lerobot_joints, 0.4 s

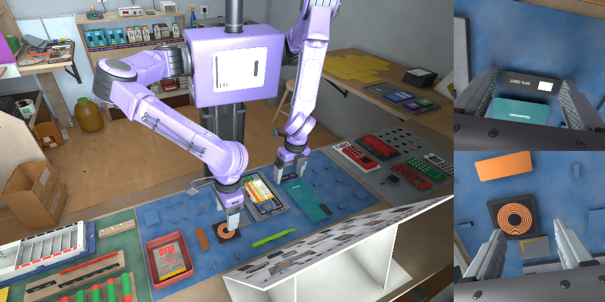R joints 104 35 60 90 79 82 109, 545 -172 47, 0 0 -100, -99 -13 0, 63. L joints 138 -13 20 113 -1 -28 45, 421 87 13, 0 0 -100, -13 99 -1, 82. Torso joints 729. Base. Camera 954 -294 618, -75 22 -62, 28 96 0
{"right_j1.pos": 104.2, "right_j2.pos": 34.8, "right_j3.pos": 60.0, "right_j4.pos": 89.7, "right_j5.pos": 79.0, "right_j6.pos": 81.6, "right_j7.pos": 108.7, "right_grip.pos": 67, "left_j1.pos": 138.5, "left_j2.pos": -13.2, "left_j3.pos": 19.7, "left_j4.pos": 112.7, "left_j5.pos": -1.4, "left_j6.pos": -28.0, "left_j7.pos": 45.4, "left_grip.pos": 87, "t1.pos": 729.3, "forward.pos": 0.0, "left.pos": 0.0, "turn_left.pos": 0.0}

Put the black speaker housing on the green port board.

{"right_j1.pos": 104.2, "right_j2.pos": 34.8, "right_j3.pos": 60.0, "right_j4.pos": 89.7, "right_j5.pos": 79.0, "right_j6.pos": 81.6, "right_j7.pos": 108.7, "right_grip.pos": 67, "left_j1.pos": 138.3, "left_j2.pos": -12.8, "left_j3.pos": 19.9, "left_j4.pos": 112.6, "left_j5.pos": -2.4, "left_j6.pos": -28.1, "left_j7.pos": 46.3, "left_grip.pos": 70, "t1.pos": 729.4, "forward.pos": 0.0, "left.pos": 0.0, "turn_left.pos": 0.0}
